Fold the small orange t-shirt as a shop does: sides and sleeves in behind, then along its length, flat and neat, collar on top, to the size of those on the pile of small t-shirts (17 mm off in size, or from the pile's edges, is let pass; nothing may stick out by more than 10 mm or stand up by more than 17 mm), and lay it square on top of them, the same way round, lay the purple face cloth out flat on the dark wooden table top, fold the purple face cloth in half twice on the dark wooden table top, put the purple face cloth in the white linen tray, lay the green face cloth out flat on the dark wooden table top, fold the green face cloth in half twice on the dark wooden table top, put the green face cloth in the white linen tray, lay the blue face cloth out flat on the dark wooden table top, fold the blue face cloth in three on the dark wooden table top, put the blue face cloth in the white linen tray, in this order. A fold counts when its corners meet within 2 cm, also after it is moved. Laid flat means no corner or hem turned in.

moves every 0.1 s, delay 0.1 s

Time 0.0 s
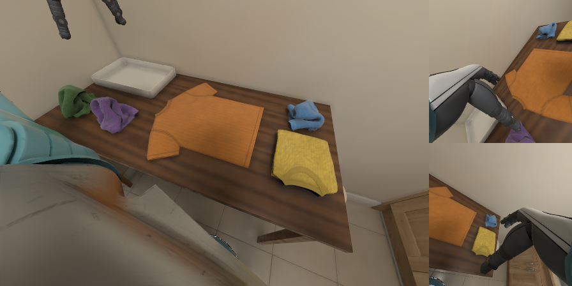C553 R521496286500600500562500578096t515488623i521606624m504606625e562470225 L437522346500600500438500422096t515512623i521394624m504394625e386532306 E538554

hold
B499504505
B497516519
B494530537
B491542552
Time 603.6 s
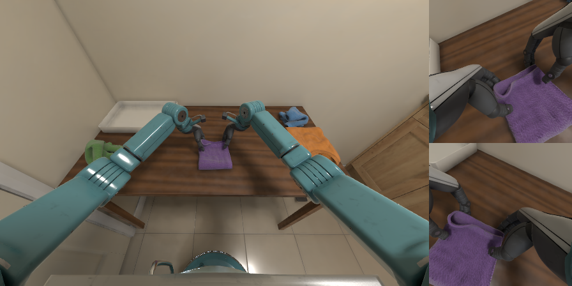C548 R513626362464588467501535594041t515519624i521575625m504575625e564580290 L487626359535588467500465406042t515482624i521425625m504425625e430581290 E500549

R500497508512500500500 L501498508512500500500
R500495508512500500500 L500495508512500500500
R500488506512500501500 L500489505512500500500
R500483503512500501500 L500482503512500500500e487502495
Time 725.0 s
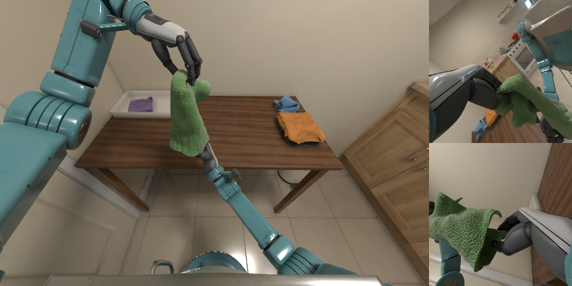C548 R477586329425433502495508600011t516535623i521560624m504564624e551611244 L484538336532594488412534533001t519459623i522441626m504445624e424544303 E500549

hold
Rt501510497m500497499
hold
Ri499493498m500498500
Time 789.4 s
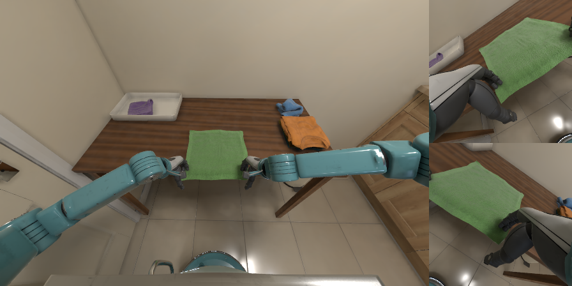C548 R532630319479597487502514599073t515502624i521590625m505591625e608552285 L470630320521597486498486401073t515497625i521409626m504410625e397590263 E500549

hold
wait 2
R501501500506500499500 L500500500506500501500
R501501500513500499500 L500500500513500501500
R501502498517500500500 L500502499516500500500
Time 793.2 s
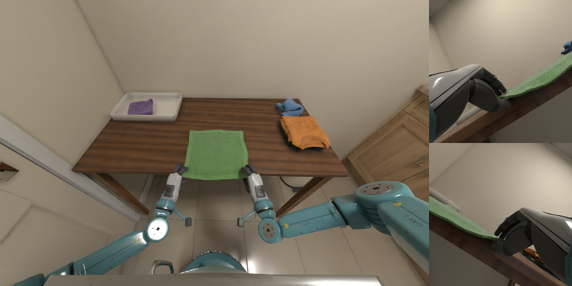C548 R532634325481556580501418558015t515531625i521561625m504562626e598583274 L470633326522556580499582442016t516469625i521439626m504438626e402603234 E500549

R500502499t500505500i500495500m500495500 L501502498t500495500i500507500m500506500
Rt500505500i500494500m500494500 Lt499495500i500507500m500506500
Rt500505500i500494500m500494500 Lt499494500i500507499m500506500
Rt500505500i500494500m500494500 Lt500494500i500508498m500506500
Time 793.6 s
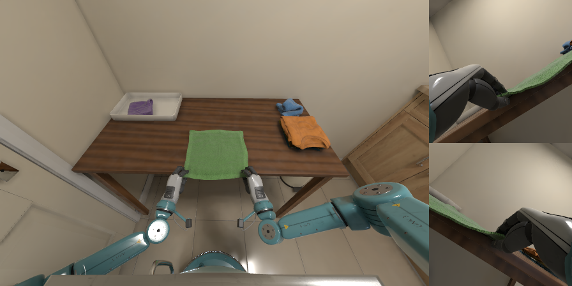C548 R532634324481556580501418558005t515536625i521555626m504557626e598583274 L470634325522556580499582442005t515464625i521446626m504444626e402603234 E500549

Rt500507499i500493498m500493499 Lt500493499m500506499
Rt500508499i500493498m500492498 Lt500494499i500504499m500507499
Rt500511497m501494497 Lt501488496i499508497m500504498
Rt501519494i498489496m501492496 Lt501480493i498513495m501506496
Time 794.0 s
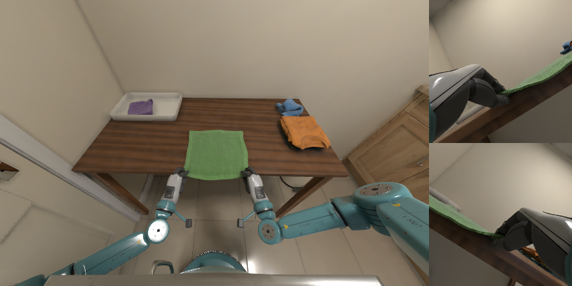C548 R532634324481556581501418557002t515536626i522552626m503554628e598583274 L470634325522556580499582442000t515463626i522448626m504449627e402603234 E500549

Rt502527490i497484493m501489494 Lt502474490i498518493m501508495
Rt502526490i498484493
hold
hold
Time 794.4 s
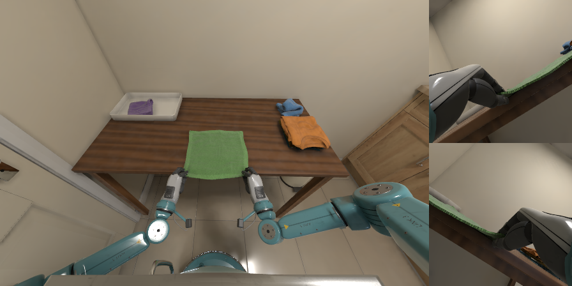C548 R532634324481556581501418557000t513537626i517552626m503554627e598583274 L470634325522556580499582442000t513462625i517448626m504449626e402603234 E500549

hold
R501495501497500500500 L500495503497500500500
R501489503493500499500 L500488505493500500500
R502482506489500499500 L500481507489500500500
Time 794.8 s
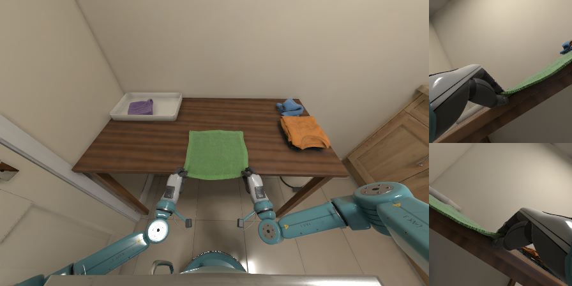C548 R532633324481557580501419559000t514538626i519552626m503554627e599583274 L470633325522558579499581441000t513462625i517448626m504449626e402603234 E500549

R501477509486500500500e516473508 L500477509487500500500
R501475510485500501500e516470509 L500475511486500500500
R500477511485500500500 L500476512485500500500
R500479512484500500500 L501479512484500500500
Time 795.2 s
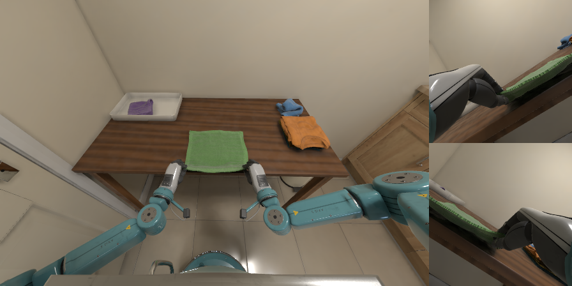C548 R533624328481573566501433574000t514538626i520552626m503553627e606570278 L470624329522572566499567426000t513463626i517449626m504450626e398600240 E500549

R500481513484499500500 L501482511484500500500
R500484512485499500500 L501485511484500500500
R501487513485500500500e504474508 L500487512484500500500
R501489513484500500500e502474509 L500489513484500500500
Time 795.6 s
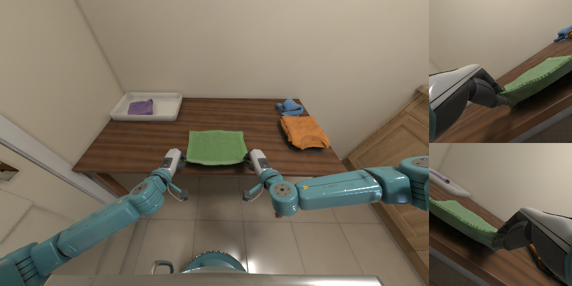C548 R532617332480586548501451587000t514537626i520551626m503553627e609560280 L470617334521585548499549413000t513463626i517449625m504450626e397596252 E500549

R500489514484500500500e501475509 L500490513484500500500
R500491514484500500500e499477508 L500492513484501500500
R500493513485501500500e498478508 L500493514485501500500
R500495511488501500500 L500495512487500500500
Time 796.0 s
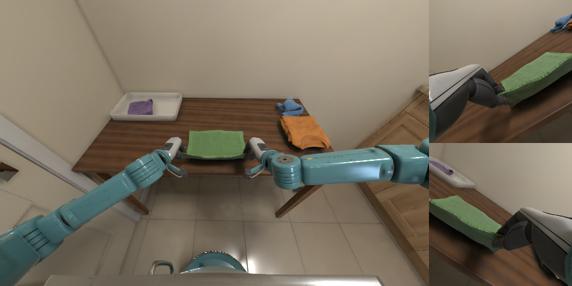C548 R533614337480594528501472596000t514538626i520551626m503553627e609550284 L470614338521594527498528404000t513463626i517449625m504450626e399591264 E500549

R500498508491500500500 L501497508490500500500
R500499504495500500500
R500499501 L500500501m500507496
hold
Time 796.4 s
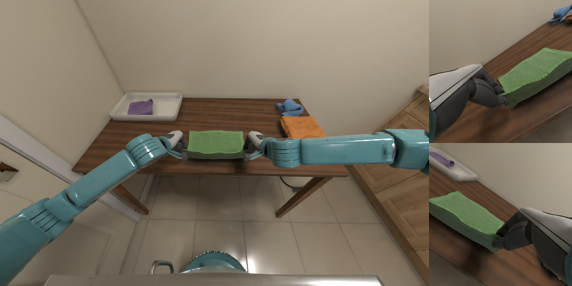C548 R532613339480596517501483599000t514538626i520551626m503553627e608547285 L470612341521596517498517402000t513463626i517449625m504450625e400589268 E500549

hold
hold
hold
hold
B505500500
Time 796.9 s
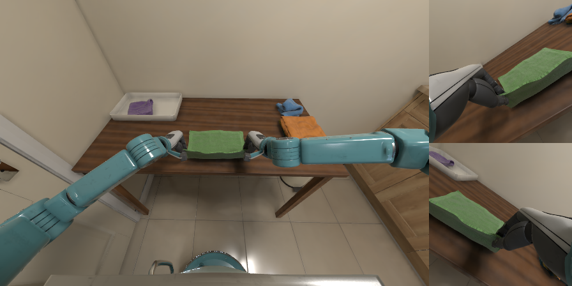C548 R533613339480596517501483598000t514538626i520551626m503553627e608547285 L470613341521596517498518402000t513463626i517449625m503450625e400589268 E500549

B516500499
B532499499
B545498498
B551498498
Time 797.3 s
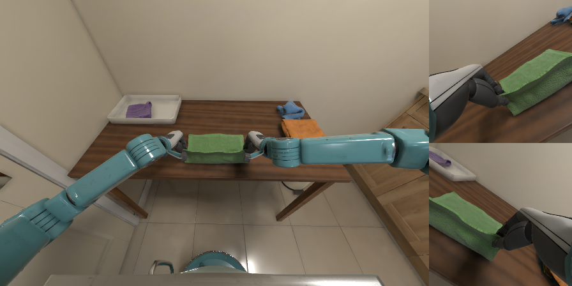C548 R533613340480596517501482598000t514538626i520551626m503553627e608547286 L470613341521596517498518402000t513463626i517449625m503450625e400589269 E500549

B549499498
B541499498
B528499499
B512500500
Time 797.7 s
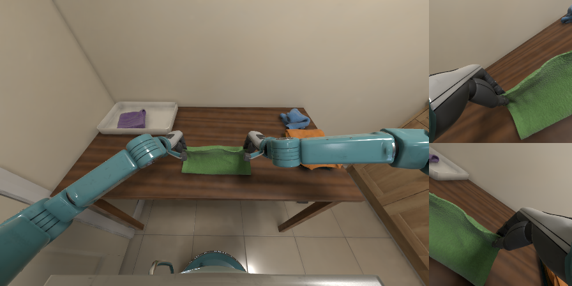C548 R533613339480597517501483599000t514538626i520551626m503553627e608547284 L470613340521596516498517402000t513463626i517449625m503450625e400589268 E500549

hold
hold
hold
hold
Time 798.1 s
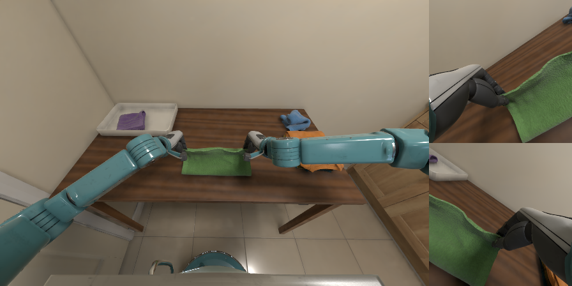C548 R533613339480596517501483598000t514538626i520551626m503553627e608547286 L470613341521596517498518402000t513463626i517449625m503450625e400589269 E500549

hold
hold
hold
hold
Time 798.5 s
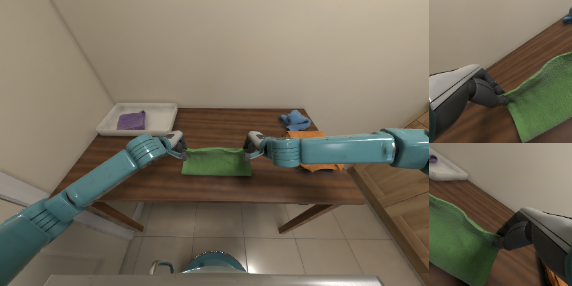C548 R533613339480596517501483598000t514538626i520551626m503553627e608547285 L470613341521596517498518402000t513463626i517449625m503450625e400589268 E500549

hold
hold
hold
hold
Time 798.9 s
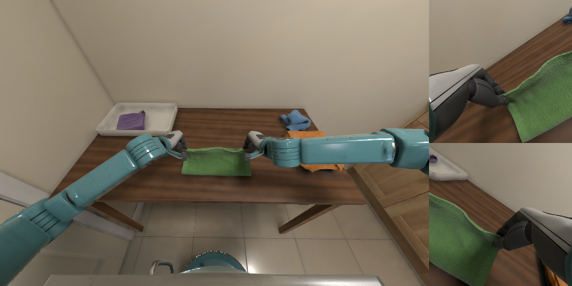C548 R533613339480596517501483598000t514538626i520551626m503553627e608547285 L470613341521596517498518402000t513463626i517449625m503450625e400589268 E500549

R500501503497500500500 L500501503497500500500
R500502506494500500500 L499502505494500500500
R499503509490500500500 L499503508490500500500
R499504512487500500500 L499503510487499500500
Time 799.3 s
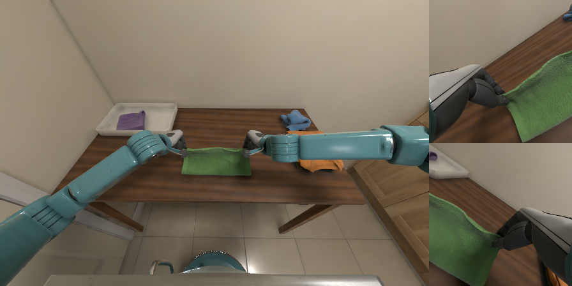C548 R533614341480598509501491600000t514538626i520551626m503553627e607545287 L470614342521597509498510400000t513463626i517449625m503450625e402588271 E500549

R498504513485500500500 L499504512485499500500
R499505512485500500500 L499506512485500500500
R499506511485500500500 L499507511485500500500
R499507511485500500500e484493511 L499508510485500500500
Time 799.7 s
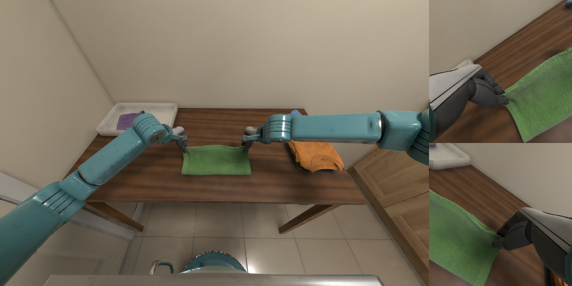C548 R532616345480597488501512599000t514538626i520551626m503553627e601542291 L470616346521597488499488401000t513463626i517449625m503450625e407585279 E500549

R499508511485500500500e482496511 L499508511485499500500
R500509511485500500500e482501510 L500509511485499500500
R500510511486500501500e481505509 L500509510486500500500
R500512510486500500500 L500511510486500500500
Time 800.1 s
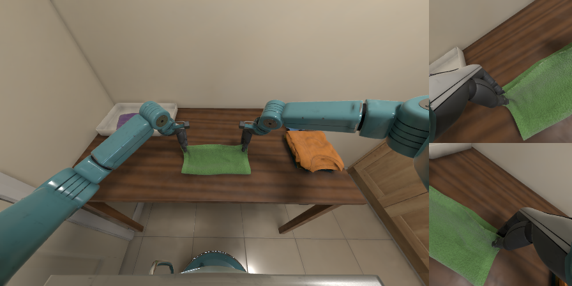C548 R532619349479592468501533594000t514538626i520551626m503553627e594542296 L470620350521592467499467406000t513463626i517449625m503450625e414581286 E500549

R500513509485500500500 L500512510486500500500
R500514508486500500500 L500514509486500500500
R500512507489500500500 L500512507488500500500
R500509505492500500500 L500509505492500500500
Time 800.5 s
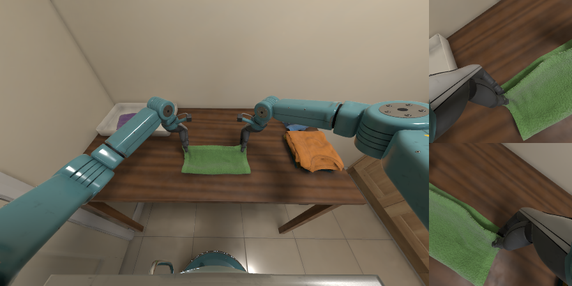C548 R532625352479584451501551586000t514538626i520551626m503553627e583548299 L470625353521584449499449414000t513463626i517450625m503450625e424576292 E500549

R500504503495500500500 L499505502496500501500
R500502501
R500500500 L500500500
hold
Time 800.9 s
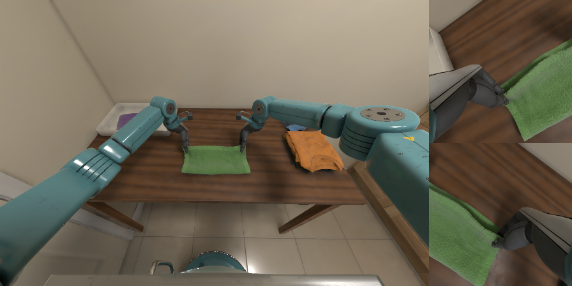C548 R532626353479582447501555584000t514538626i520551626m503553627e580550300 L470626353520582446499445416000t513463626i517450625m503450625e426575294 E500549

hold
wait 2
L500500499
hold
hold
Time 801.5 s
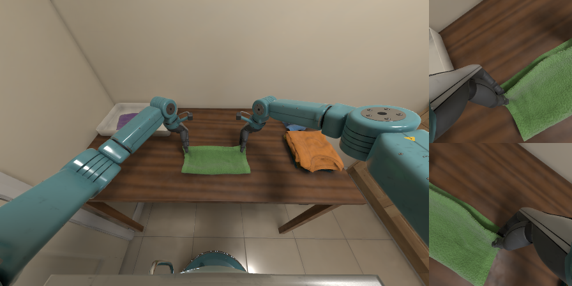C548 R532626353479582447501554584000t514538626i520551626m503553627e580550300 L470626353520582447500446416000t513463626i517450625m503450625e426575294 E500549

hold
R500505502499500500500 L500505502498500499500
R500509504497500500500 L499509505497500499500
R500512505496500500500 L498511506496500500500
R500511504496500500500 L498510505497500500500
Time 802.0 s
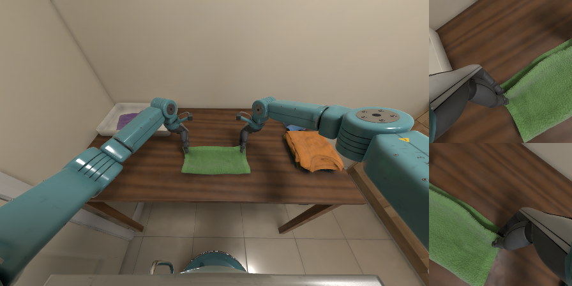C548 R532627354479581445501556583000t514538626i520551626m503553627e578551300 L470628354521581445499444417000t513463626i517450625m503450625e428574295 E500549

R500507502 L499507503
hold
hold
hold
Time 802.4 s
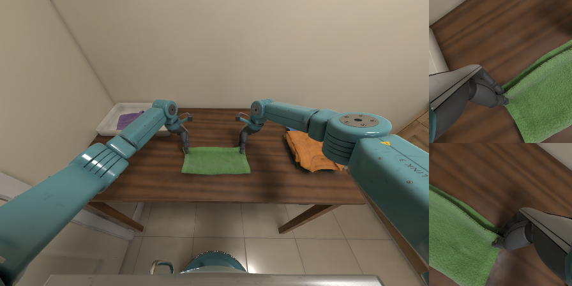C548 R532630355479579443501559581000t514538626i520551626m503553627e573554301 L469630355521579442499441419000t513463626i517450625m503450625e431573296 E500549

hold
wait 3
R500499499t503523491i500486494m502492495 L500499499499500500500t504477491i503514494m501505497
R500499498t502515495i501492497m501495497 L500498499499500501500t503484495i503509497m501502499
R501498497t501501498i501504499m501504498 L500498498t502498498i504496500m501493500
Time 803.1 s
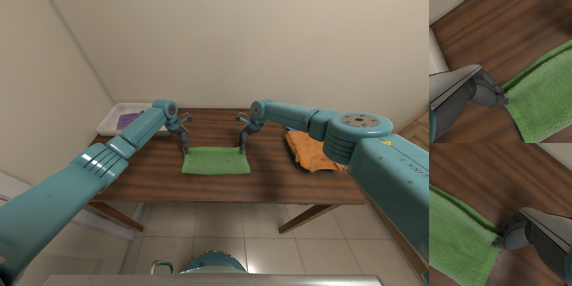C548 R532630354479579443501559581000t515538626i520551626m504553626e574554301 L469630355521579442499441419000t513463626i517450625m503450625e431573296 E500549

R500498496t500502499i501502500m500500499 L500498497t502497499i504495501m501497500
R500497496501500500500t500497499i500507499m500505499 L500498496501500500500t501502499i502492499m501492500
R500497497502500500500t500498499i500504499m500503500 L500497497502500500500t501500499i501496499m500497500
R500498500504500500500t500493499i500509499m500508500 L500497499504500500500t500506499i501492498m500493500
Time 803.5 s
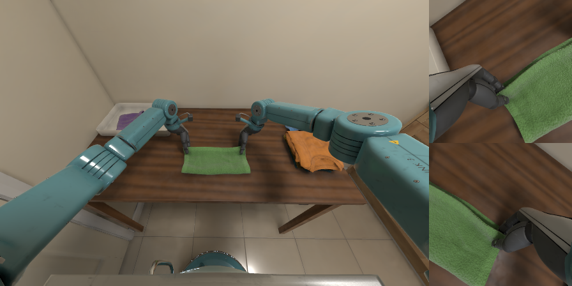C548 R532629353479580443501558581005t515537625i521557625m504557625e576553300 L469629354520580443500442419005t515463625i521443625m504444625e430574295 E500549

R499498502506500500500t500498500i500503500m500502500 L500498502506500500500t500503500i500498500m500498500
R500499505508500500500t500493500i500506500m500506500 L500499505508500500500t500508500i500494500m500493500
R500499507509500500500t500490500i500509500m500510500 L500499507509500500500t500511500i499491501m500489500
R500499508510500500500e508493499 L500500508510500500500t500510500i499491500
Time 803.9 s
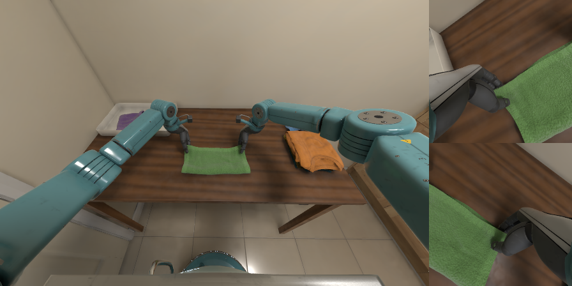C548 R532629355479586453501549587022t515529624i521565625m504565625e581551299 L469629356520585452500451413021t515471624i521435625m504435625e425577293 E500549

R500499509510500500500e507493499 L500500508510500500500
R500498508511500500500e508494499 L500498508510500500500
R500496508512500500500e510493498 L500495508511500500500
R501489506513500500500 L500489506513500500500
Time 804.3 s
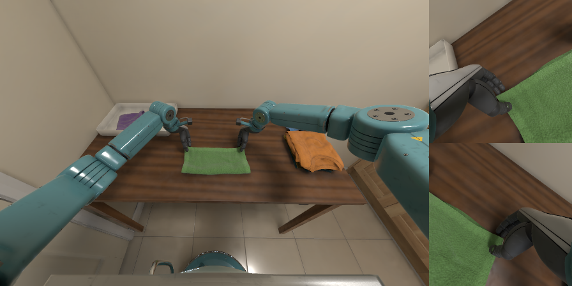C548 R532628359479592467501534594033t515523624i521571625m504571625e585548299 L469628360520592465499465406033t515477624i521430625m504429625e422579290 E500549

R500482503513500500500 L499483503514500500500
R500474499514500500500 L500475499515500499500
R499471496514500501500 L500472496513500499500e480501491
R500480496509500501500 L500480497508500500500
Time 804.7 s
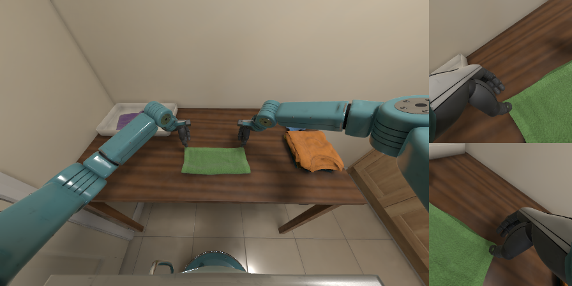C548 R532618360479597486501515599033t515523624i521571625m504571625e592541296 L469619360521597485499485401033t515477624i521429625m504429625e414581286 E500549

L501492499503500500500
R500500501
hold
hold
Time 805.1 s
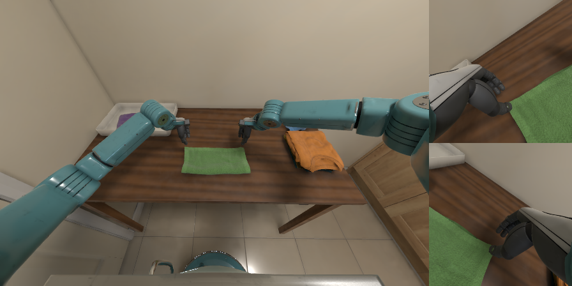C548 R532617359479597489501512599033t515523624i521571625m504571625e594540296 L469617360521597488499487401033t515477624i521430625m504429625e413580286 E500549

B495500500
B483500500
B468501500
B455501500
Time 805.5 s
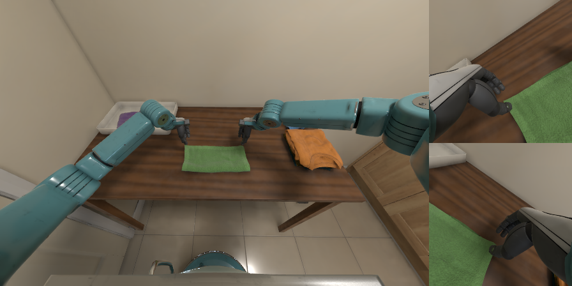C548 R532617359479597488501512599033t515523624i521571625m504571625e594540295 L469617360521597487499487401033t515477624i521429625m504429625e413580285 E500549

B450501500
B452501500
B462501500
L499501501 B478500500
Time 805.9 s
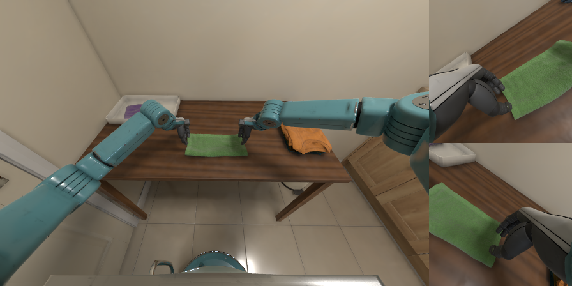C548 R532616360479597489501512599033t515523624i521571625m504571625e594540297 L469616361521597488499487401033t515477624i521429625m504429625e413581287 E500549

hold
hold
hold
hold
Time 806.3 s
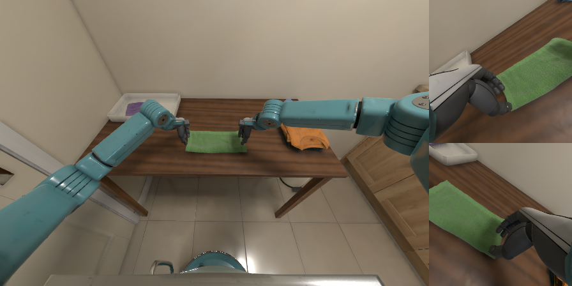C548 R532617359479597488501512599033t515523624i521571625m504571625e594540295 L469617360521597487499487401033t515477624i521429625m504429625e413580285 E500549

hold
hold
hold
hold
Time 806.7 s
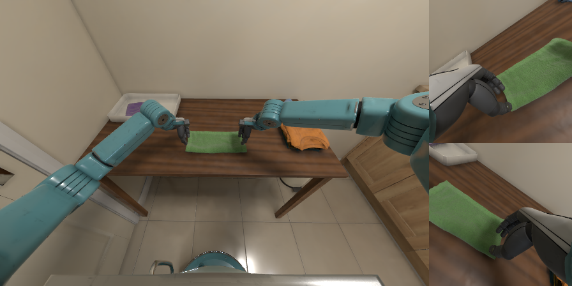C548 R532617359479597488501512599033t515523624i521571625m504571625e594540296 L469617360521597487499487401033t515477624i521429625m504429625e413580286 E500549

R498500500501496501500t500501500m500499500 L502500501502499500500t500499500m500501500
R495500500503492501500t500503500 L505500503503498500500t500496500i500501500
R493500500505488502500t501509498i500496499m500497499 L509500505505497501500t500499500
R491500500506485503500t500501500i500500501m500499500 L511500507506497501500t500495499i500502500m500501500
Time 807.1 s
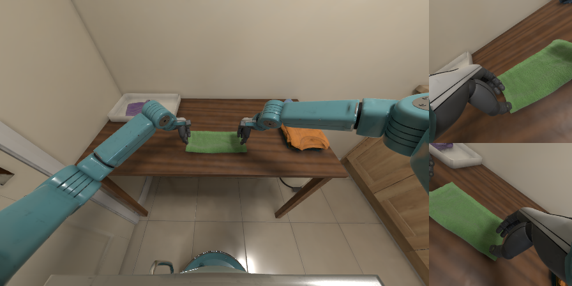C548 R530617360479597490491508599028t515526624i521570625m504570625e594541295 L471617362521598492502491400030t515475624i521430625m504430625e415581286 E500549

R491500500506483504500t500497501i500500501 L511500508507497501500t500502500i500500501m500500501
R491501501506482504500 L510501508507496501500
R491502501506482504500 L509501509508496501500t500503501
R492502501507482503500e499502500 L509501509508496501500
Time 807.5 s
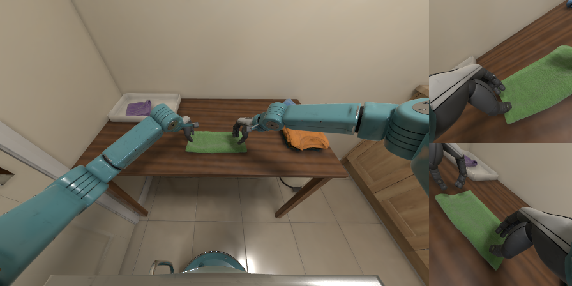C548 R526617360476597493466499594031t515524625i521570626m504570625e595543295 L475617365519598503507502400031t515476624i521430626m504430626e418583286 E500549

R493501502507482503500 L508501510507496500500m500500499
R494500503507482504500 L507502510507496500500
R495502503507483504500 L506503510507496501500
R496503503507483503500 L506502510507496501500
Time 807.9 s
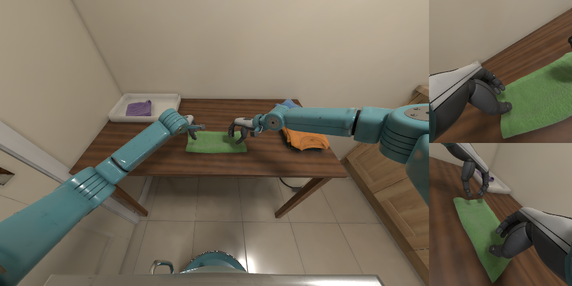C548 R523617361472596496444487582031t515524625i521570626m504570625e595548294 L478618370518597514513512402032t515477625i521430626m504430625e422585286 E500549

R497503503507482503500 L505502511508497501500
R498503504507482503500 L503502512508497501500
R499503504507482503500 L502503512507496501500
R499504505506484503500 L501505512506496501500
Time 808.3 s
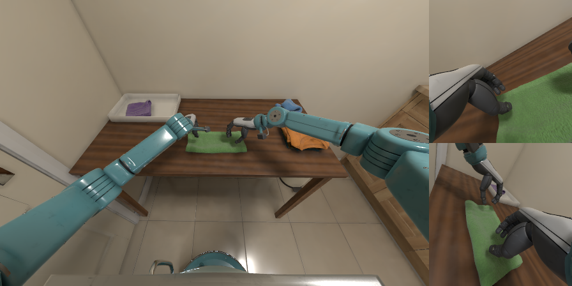C548 R522619363469595497426478564031t515524625i521570626m504570625e593560292 L480618375516595525518522404032t515477625i521430626m504430625e426586286 E500549

R500512508504490502500 L500512512504498500500
R499519512 L500519513
R499521512 L500521512
R500517510 L501517509
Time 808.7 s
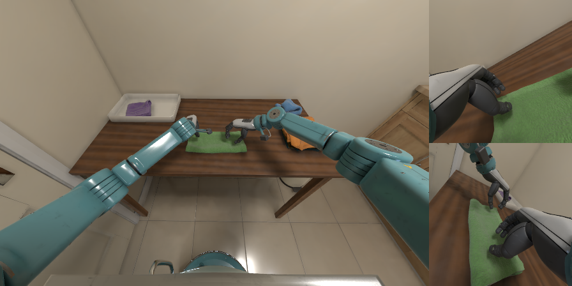C548 R522625367467594498421474556031t515524625i521570626m504570625e584567293 L480625381516595529519525405032t515477625i521430626m504430625e430586286 E500549

R501510505 L500509505
R500503502
hold
hold
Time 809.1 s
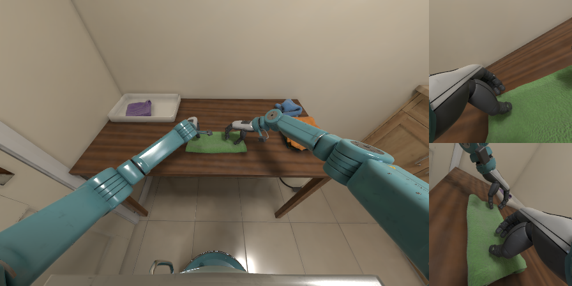C548 R522628368467594498421474556031t515524625i521570626m504570625e580568294 L480627382516594529519526405032t515477625i521430626m504430625e432586287 E500549

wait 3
R500500501
L500500501
hold
hold
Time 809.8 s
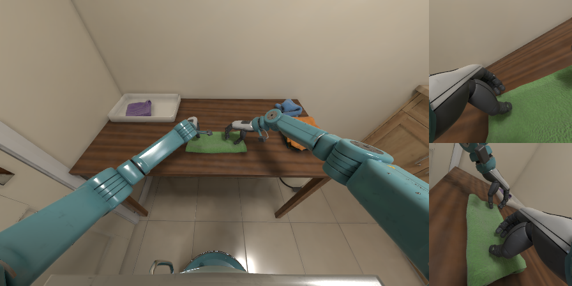C548 R522628369467595498421474556031t515524625i521570626m504570625e580568294 L480627382516594529519526405032t515477625i521430626m504430625e432586287 E500549

hold
R500501500 L500501500
R500504500 L500504500
R500506500 L500507500
R499506500 L500507500
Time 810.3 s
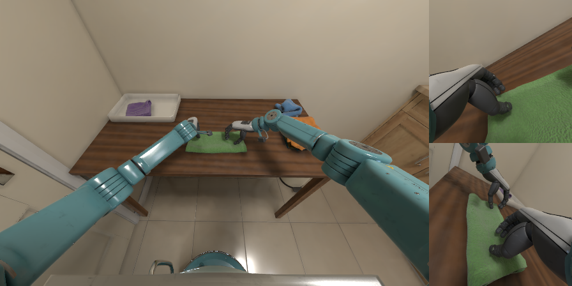C548 R522629369467595498422474556031t515524625i521570626m504570625e579569294 L480629382516594529519526405032t515477625i521430626m504430625e432586287 E500549

R499505500 L500506501
hold
L501503501
R500501500
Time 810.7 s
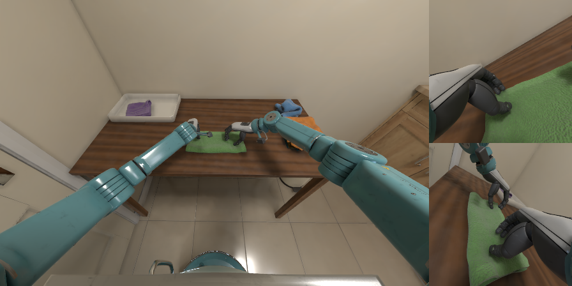C548 R522630369467595498422474556031t515524625i521570626m504570625e578569294 L480630383516594529519526405032t515477625i521430626m504430625e433587287 E500549

L500501500
hold
R500501500
Lt500500499
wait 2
Rt500500499
R500501499
